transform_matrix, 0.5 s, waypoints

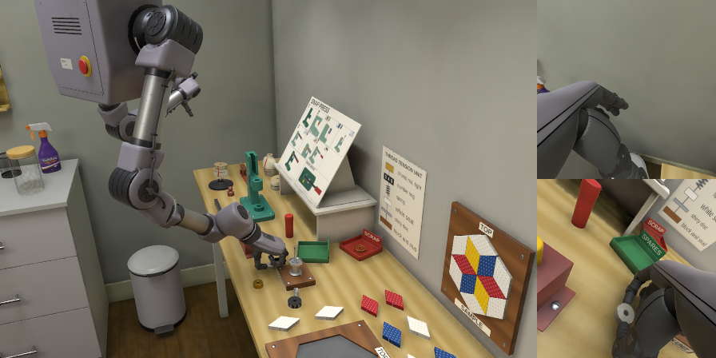R 227 -314 0, 0 0 -100, 83 -56 0, 13, tips 16 26 109, 22 64 110, 5 43 74, -11 40 66, -27 37 59. L 546 418 300, 38 6 -92, 2 -100 -5, 96, tips 15 12 123, 26 -105 124, 5 -106 125, -16 -106 122, -40 -102 103. Camera -637 -1060 779, 70 60 -40, 64 -77 -4
right matrix: 0.562 0.827 0.005 0.227 0.827 -0.562 0.002 -0.314 0.004 0.003 -1.000 0.000; gripper: 0.013; thumb: 0.016 0.026 0.109; index: 0.022 0.064 0.110; middle: 0.005 0.043 0.074; ring: -0.011 0.040 0.066; little: -0.027 0.037 0.059
left matrix: 0.925 0.017 0.380 0.546 -0.005 -0.998 0.056 0.418 0.380 -0.053 -0.923 0.300; gripper: 0.096; thumb: 0.015 0.012 0.123; index: 0.026 -0.105 0.124; middle: 0.005 -0.106 0.125; ring: -0.016 -0.106 0.122; little: -0.040 -0.102 0.103

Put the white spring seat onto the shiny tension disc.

right matrix: 0.562 0.827 0.005 0.227 0.827 -0.562 0.002 -0.314 0.004 0.003 -1.000 0.001; gripper: 0.000; thumb: 0.017 0.031 0.106; index: 0.022 0.058 0.107; middle: 0.005 0.043 0.070; ring: -0.011 0.040 0.062; little: -0.027 0.037 0.056
left matrix: 0.925 0.017 0.380 0.546 -0.005 -0.998 0.056 0.418 0.380 -0.053 -0.923 0.301
